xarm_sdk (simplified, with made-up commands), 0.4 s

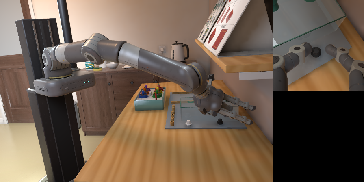R 828 285 61, 6 71 -71, 100 1 9, 26, tips 0 -25 176, 30 124 157, 0 24 178, -30 125 157. Base. Camera 1184 -564 422, -67 69 -26, 73 68 -9
arm.set_servo_cartesian([827.8, 284.8, 60.7, 172.6, -44.6, 95.5])
arm.set_gripper_position(144)
arm.move_thumb(0.0, -25.4, 176.1)
arm.move_index(30.3, 124.4, 157.3)
arm.move_middle(0.0, 23.7, 178.4)
arm.move_ring(-30.3, 124.6, 156.9)
base.move(0.0, 0.0, 0.0)

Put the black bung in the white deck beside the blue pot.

arm.set_servo_cartesian([827.2, 285.7, 58.7, 172.2, -44.6, 95.8])
arm.move_thumb(0.0, -24.9, 176.0)
arm.move_index(30.3, 124.1, 157.6)
arm.move_middle(0.0, 23.7, 178.3)
arm.move_ring(-30.3, 124.5, 157.1)
